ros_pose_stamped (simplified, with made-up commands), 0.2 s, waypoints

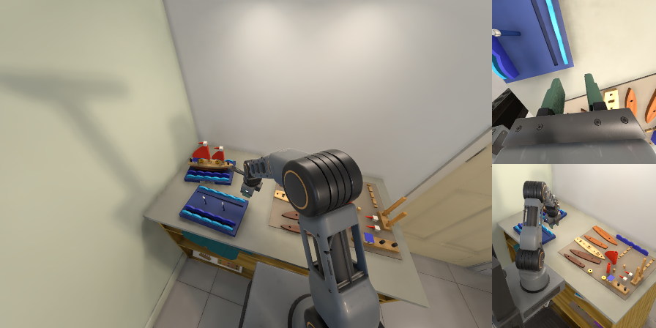R 447 299 927, 12 15 -98, 99 -12 11, 36. Base. Camera 18 189 1556, 67 19 -71, 27 -96 0
pose: {position: {x: 0.4470, y: 0.2989, z: 0.9272}, orientation: {x: -0.742, y: -0.664, z: -0.096, w: 0.014}}
gripper: {position: 0.0360}
base: {forward: 0.0000, left: 0.0000, turn_left: 0.000}

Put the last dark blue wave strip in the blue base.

pose: {position: {x: 0.4807, y: 0.2559, z: 0.9261}, orientation: {x: -0.745, y: -0.658, z: -0.108, w: -0.003}}
